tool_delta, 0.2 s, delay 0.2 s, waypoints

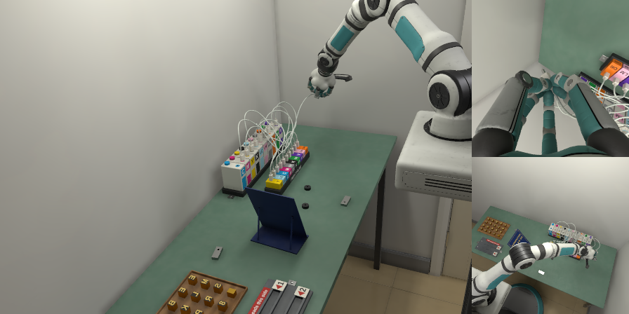R 281 698 1791, -7 80 59, -91 19 -37, 5, tips 0 -9 142, 12 -4 148, 9 7 143, -9 7 143, -12 -4 148. Base. Camera 1775, -5 48 88, 99 10 0

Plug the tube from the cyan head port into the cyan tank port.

R508519465494499515495t500505496i477508484m491492493r509492492l521507485 B500500500
